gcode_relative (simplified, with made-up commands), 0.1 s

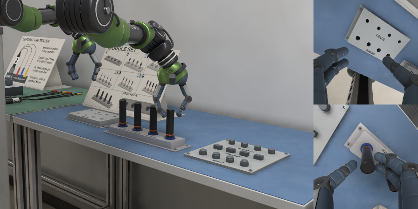R 457 -157 108, 2 2 -100, -72 70 0, 30, tips 0 -24 145, 12 23 147, -12 23 147. L 485 300 167, 1 1 -100, 43 -90 0, 60, tips 0 39 146, 12 -38 147, -12 -38 147. Base. Camera -533 -1002 388, 72 66 -20, 68 -73 2

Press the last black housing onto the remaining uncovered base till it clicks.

T1 G91 G1 X0.0 Y0.3 Z6.9 A0.0 B0.0 C0.0 S29.9
T2 G91 G1 X0.0 Y0.0 Z0.0 A0.0 B0.0 C0.0 S60.1
